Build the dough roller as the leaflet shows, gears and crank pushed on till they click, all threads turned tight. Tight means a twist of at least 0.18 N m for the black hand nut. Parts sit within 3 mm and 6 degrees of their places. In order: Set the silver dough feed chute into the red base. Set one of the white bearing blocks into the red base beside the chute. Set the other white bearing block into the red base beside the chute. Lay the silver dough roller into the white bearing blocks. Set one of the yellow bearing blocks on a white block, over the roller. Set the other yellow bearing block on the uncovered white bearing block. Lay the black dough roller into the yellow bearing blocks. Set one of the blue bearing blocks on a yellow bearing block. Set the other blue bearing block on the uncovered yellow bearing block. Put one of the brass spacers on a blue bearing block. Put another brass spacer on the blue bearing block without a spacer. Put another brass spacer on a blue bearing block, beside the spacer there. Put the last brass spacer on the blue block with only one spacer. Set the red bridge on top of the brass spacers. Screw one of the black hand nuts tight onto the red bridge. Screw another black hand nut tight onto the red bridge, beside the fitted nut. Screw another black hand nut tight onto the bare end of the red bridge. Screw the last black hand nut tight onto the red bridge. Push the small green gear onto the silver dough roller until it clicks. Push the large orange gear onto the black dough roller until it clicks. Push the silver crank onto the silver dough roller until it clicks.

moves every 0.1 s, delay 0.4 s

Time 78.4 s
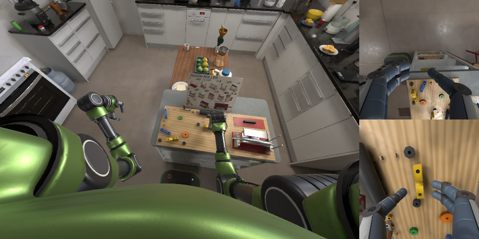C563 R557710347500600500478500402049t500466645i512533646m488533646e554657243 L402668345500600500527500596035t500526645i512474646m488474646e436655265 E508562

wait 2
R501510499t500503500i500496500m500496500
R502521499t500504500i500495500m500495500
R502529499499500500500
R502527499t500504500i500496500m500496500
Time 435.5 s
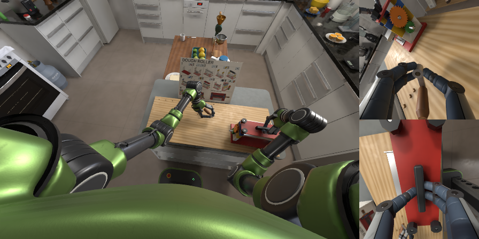C563 R618656316500600500481500402009t500489644i512516646m488515646e568654251 L553680349579551468439570462009t500514644i512487646m488488646e474637300 E508562

L503508470467487488500
L499507478476490491500
L498504488486494495500
L498502494
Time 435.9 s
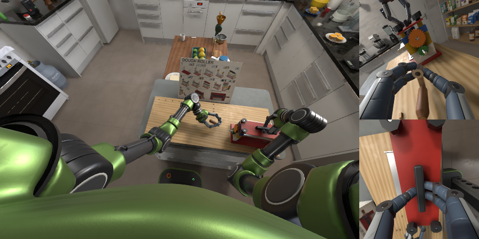C563 R618656316500600500481500402009t500489644i512516646m488516646e568654251 L562679334593520470464550421009t500514644i512487646m488488646e470643293 E508562

hold
hold
hold
hold
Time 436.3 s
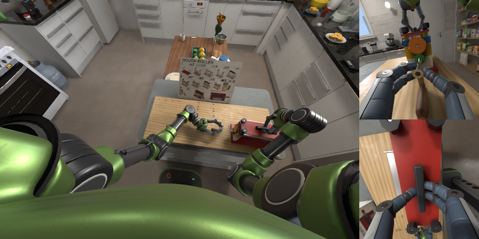C563 R618656316500600500481500402009t500489644i512516646m488516646e568654251 L563681326598501480481525405009t500514644i512487646m488488646e467647286 E508562

hold
Lm500518491
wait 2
L504499497502498501500
L509499495504496503500
L514498492506494504500
L516498492507494505500
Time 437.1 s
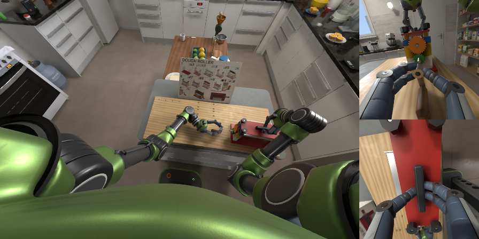C563 R619656316500600500481500402009t500489644i512516646m488516646e568654251 L563682326598500481481524405009t500514644i512487646m488488646e467647286 E508562

L517498493505495504500
L516499494
L513499496
L509499497501499500500
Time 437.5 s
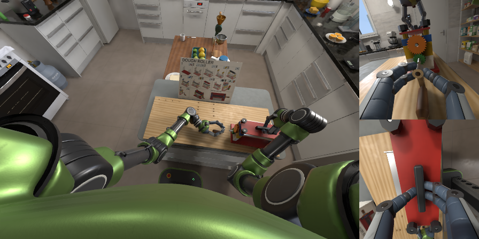C563 R619656316500600500481500402009t500489644i512516646m488516646e568654251 L567682325599504485485527405009t500514644i512487646m488488646e466648283 E508562

L507499497
L507499497
hold
hold
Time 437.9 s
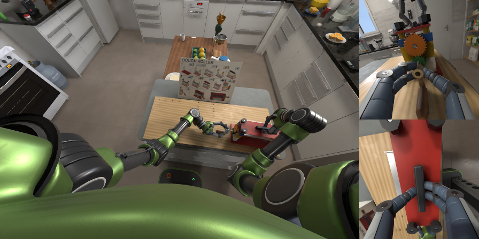C563 R618656316500600500481500402009t500489644i512516646m488516646e568654251 L573682323599508489487530406009t500514644i512487646m488488646e467649281 E508562

hold
L499499499
hold
L500499498t500478489i500521490m500521489
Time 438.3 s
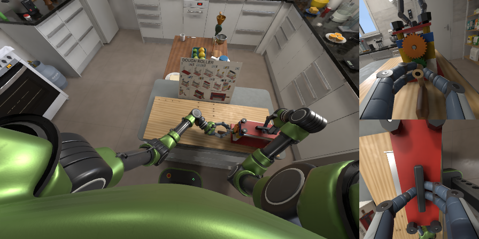C563 R618656316500600500481500402009t500489644i512516646m488516646e568654251 L575682323599508490488531406009t500514644i512487646m488488646e469648281 E508562

L505498497t500472484i500526487m500526486
L511498496t500471483i500527486m500527485
R497498499 L513499496t500471483
L511499497
R496498500 L508499497
L507499497
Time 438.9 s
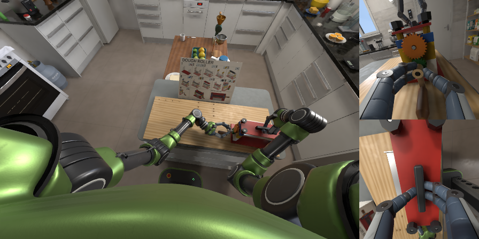C563 R619656316500600500481500402009t500489644i512516646m488516646e568654251 L576682323599508490488531406008t500513644i512488646m488488646e469648281 E508562

R495498500 L509499496
R494498500 L512499496
L513499495t500470482m500526487
L515499495
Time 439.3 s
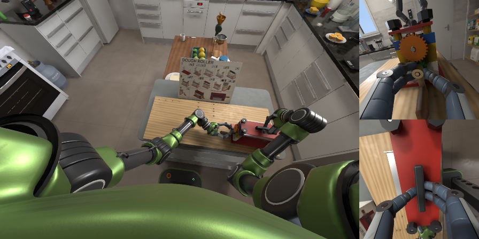C563 R619656316500600500481500402009t500489644i512516646m488516646e568654251 L580682322599508490488531406008t500513643i512487646m488488646e471647282 E508562

R493498500
hold
hold
R495498500 L507499497
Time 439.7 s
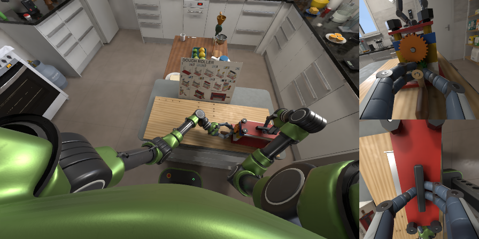C563 R619656316501600499481500402009t500489644i512516646m488516646e569654251 L581682322599507490488531406008t500513643i512487645m488488646e473647282 E508562

R496498500 L501499498
R497498500 L497499499
R498498499 L494499499
hold
L496499499
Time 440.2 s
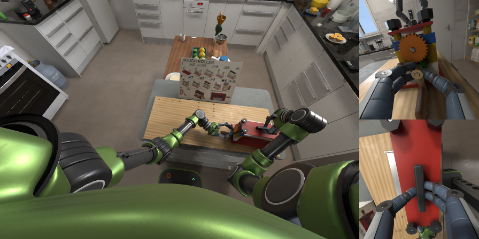C563 R619656316501600500481500402009t500489644i512516646m488515646e569654251 L581682322599507490489531406008t500512643i512487645m488488646e473647282 E508562

L497499499500501500500
hold
hold
hold
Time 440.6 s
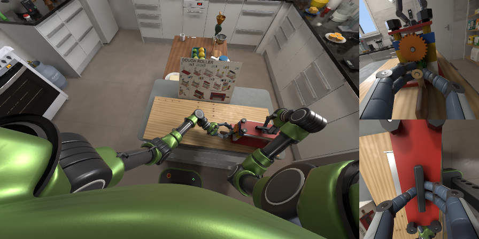C563 R618656316500600500481500402009t500489644i512516646m488516646e568654251 L579682322599508490488531406008t500512643i512487646m488487646e471647282 E508562

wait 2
Rt500517491i500485494m500486494 Lt500484492i500514494m500514494
R498497499t500499500i500499500m500499500 Lt500500499i500501500m500501500
Rt500499500i500501500m500501500 Lt500501500i500499500m500499500
R498496500t500498500i500503500m500503500 Lt500502500i500498500m500498500
R498491500t500497500i500503500m500503500 Lt500503500i500497500m500497500
R499484499t500490500i500507500m500508500 L497498499t500507501i500493500m500492500
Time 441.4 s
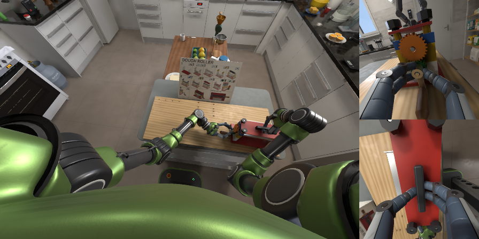C563 R618656316500600500481500402010t500489644i512516646m488516646e568654251 L579682322599508489488531406009t500513643i512487646m488487646e471647282 E508562

R499476499t500490501 L486498501t500508502i500492500m500491500
R499471499i500504500m500503500 L472497502t500505502i500494500m500493500
R499472499i500501500 L453496504i500498500m500498500
R498477499t500498500 L442491505t500501500
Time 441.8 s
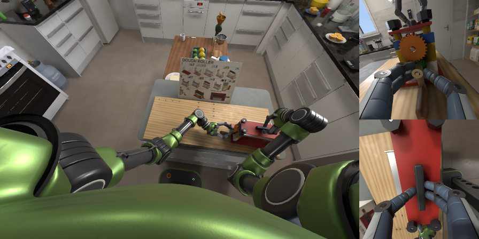C563 R618655316500600500481500402016t500486645i512519647m488519647e569654251 L579682322599508489487531406015t500516643i512484646m488484647e471647282 E508562

R498486499 L442478505t500501500
L450464504
L463460503
L474466502
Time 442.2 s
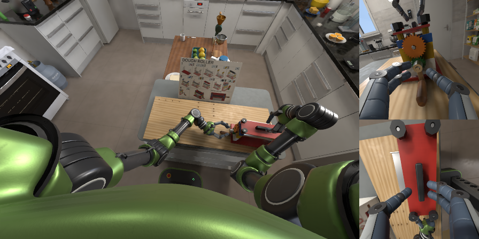C563 R618647316500600500481500402031t500476645i512524647m488524647e573653256 L571681323599508489487531406029t500523645i512477646m488476647e466649279 E508562

L486480501
hold
R499499499
hold
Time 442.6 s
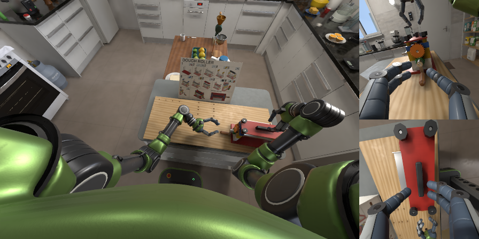C563 R619643316500600500481500402032t500475645i512524647m488524647e575652258 L554672325599508489487531406030t500524645i512477646m488477647e458653273 E508562

hold
hold
hold
hold
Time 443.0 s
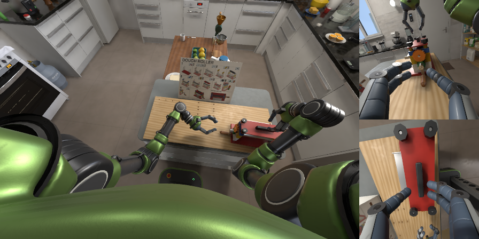C563 R619643316500600500481500402032t500475645i512524647m488524647e575652258 L551667325599508489487531406030t500524645i512477646m488477647e456654272 E508562

R499499499
hold
hold
hold
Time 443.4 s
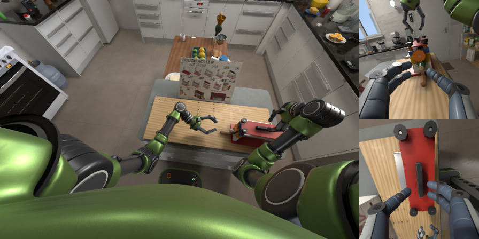C563 R619643316500600500481500402032t500475645i512524647m488524647e575652258 L551667325599508489487531406030t500524645i512477646m488477647e456654272 E508562

hold
hold
hold
hold
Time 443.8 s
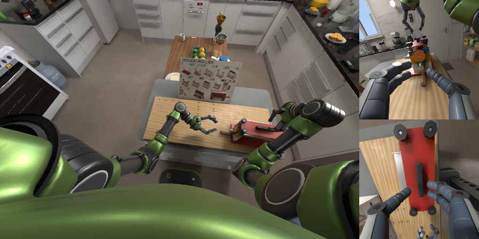C563 R619643316500600500481500402032t500475645i512524647m488524647e575652258 L551667325599508489487531406030t500524645i512477646m488477647e456654272 E508562

done
